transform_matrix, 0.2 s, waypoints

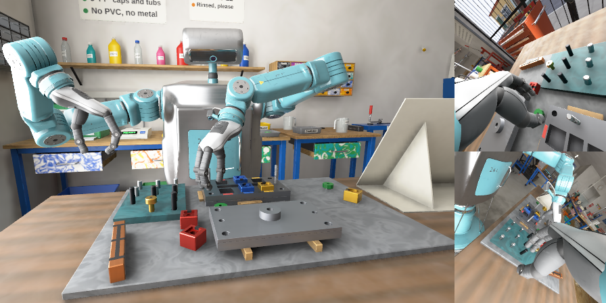R 429 -315 1035, 0 0 -100, 9 100 0, 41, tips 15 19 124, 24 75 125, 6 75 125. L 499 -54 962, 1 -1 -100, -79 62 -1, 44, tips 15 -17 125, 24 -76 125, 7 -76 125. Base. Camera 1033 -118 1136, -96 18 -19, 18 98 0
right matrix: -0.996 0.088 0.003 0.429 0.088 0.996 -0.002 -0.315 -0.004 -0.002 -1.000 1.035; gripper: 0.041; thumb: 0.015 0.019 0.124; index: 0.024 0.075 0.125; middle: 0.006 0.075 0.125
left matrix: -0.618 -0.786 0.008 0.499 -0.786 0.618 -0.012 -0.054 0.004 -0.014 -1.000 0.962; gripper: 0.044; thumb: 0.015 -0.017 0.125; index: 0.024 -0.076 0.125; middle: 0.007 -0.076 0.125
base: 0.000 0.000 0.000

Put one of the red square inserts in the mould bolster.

right matrix: -0.996 0.088 0.003 0.429 0.088 0.996 0.000 -0.315 -0.004 0.000 -1.000 1.035; thumb: 0.015 0.018 0.124; index: 0.024 0.076 0.125
left matrix: -0.369 -0.929 0.023 0.534 -0.929 0.369 -0.009 -0.083 0.000 -0.025 -1.000 0.962; thumb: 0.016 -0.017 0.125; middle: 0.007 -0.076 0.124
